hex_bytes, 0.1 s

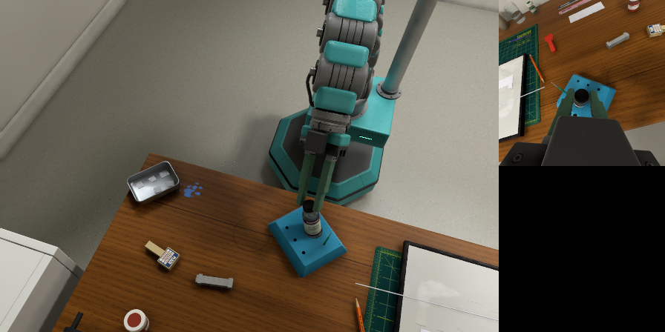R 117 673 349, -19 70 -69, -77 34 55, 26. Camera 774, 1 84 54, 100 -1 0

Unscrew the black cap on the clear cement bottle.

8157F07E7800800800FFF
